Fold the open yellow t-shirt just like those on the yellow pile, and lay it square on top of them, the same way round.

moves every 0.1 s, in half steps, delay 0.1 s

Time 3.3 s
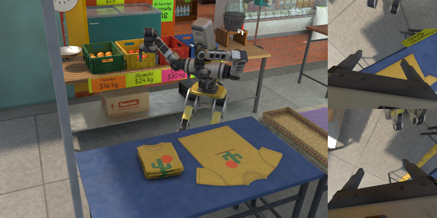C530 R469711790500600500592500461110e472680858 L550724719500600500592500462110e618681740

L502500498 B500500484
R502500498 B502500495
R502500498 B508500500
B519500501
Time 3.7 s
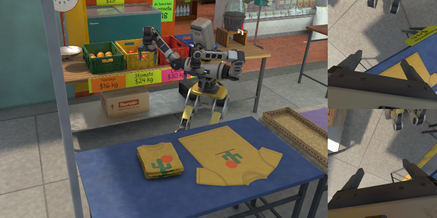C530 R468711792500600500591500459110e473680860 L547724720500600500591500459110e615681739

B531500500
B541500500
B550500500
B557500500
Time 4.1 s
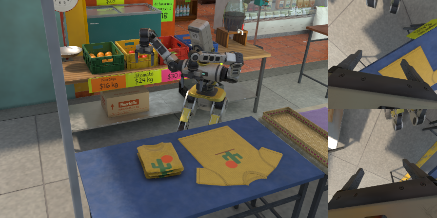C530 R461711776500600500591500459110e466680844 L540724704500600500591500459110e608681723

B563500500
B566500500
B567500501
B566500501
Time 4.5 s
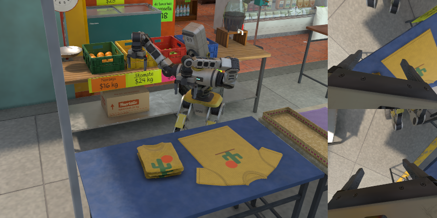C530 R450711750500600500591500459110e454680819 L529724678500600500591500459110e597681698

B564500500
B559500500
B552500500
B544500500
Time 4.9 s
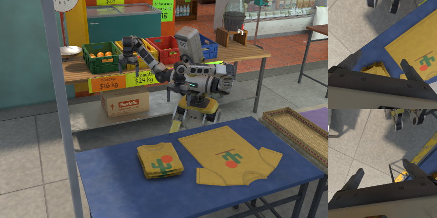C530 R439712727500600500591500459110e444680795 L518724655500600500591500459110e587681674

B535500500
B524500500
B513500500
hold
